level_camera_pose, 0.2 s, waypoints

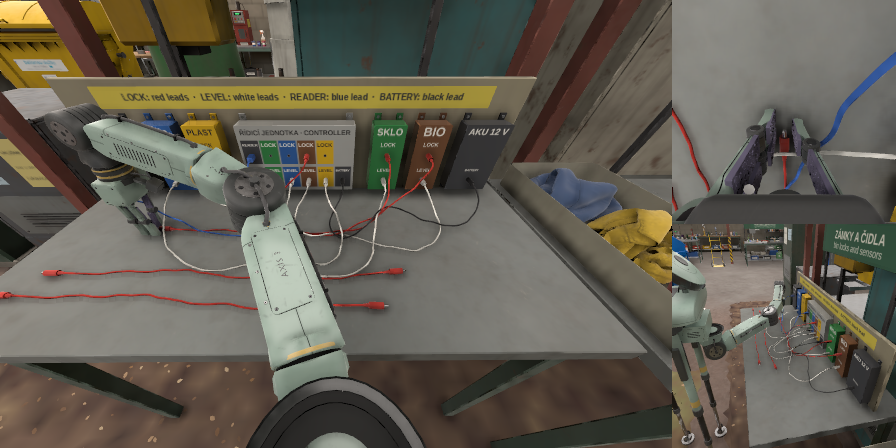R -474 389 430, -3 100 0, 7 0 100, 21. Base. Head 0 42. Camera 408, 0 67 74, 100 0 0
R381597357497600500507500600021 B500500500 E500500

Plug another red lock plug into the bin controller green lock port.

R384597357497600500507500600021
